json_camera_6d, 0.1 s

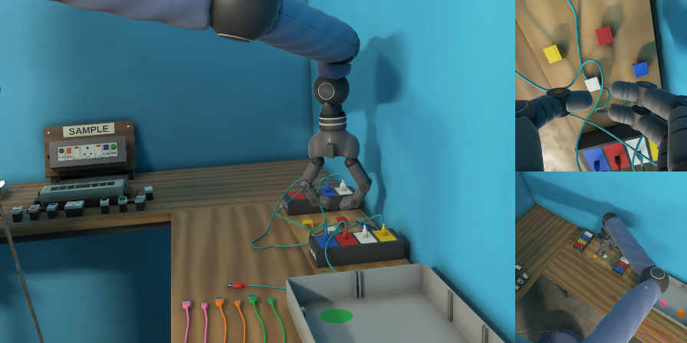R 175 79 1546, 7 97 23, 97 0 -26, 19, tips 0 -21 158, 15 20 160, -15 20 160. Base. Camera 537, -6 -97 -24
{"arm": {"position": [0.175, 0.079, 1.546], "rotation": [0.252, -0.243, 0.937, 0.966, -0.003, -0.260], "gripper": 0.019, "thumb": [0.000, -0.021, 0.158], "index": [0.015, 0.020, 0.160], "middle": [-0.015, 0.020, 0.160]}, "base": [0.000, 0.000, 0.000]}

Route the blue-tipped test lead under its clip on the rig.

{"arm": {"position": [0.174, 0.080, 1.547], "rotation": [0.264, -0.242, 0.934, 0.962, 0.000, -0.272], "gripper": 0.019, "thumb": [0.000, -0.022, 0.158], "index": [0.015, 0.021, 0.160], "middle": [-0.015, 0.020, 0.160]}, "base": [0.000, 0.000, 0.000]}
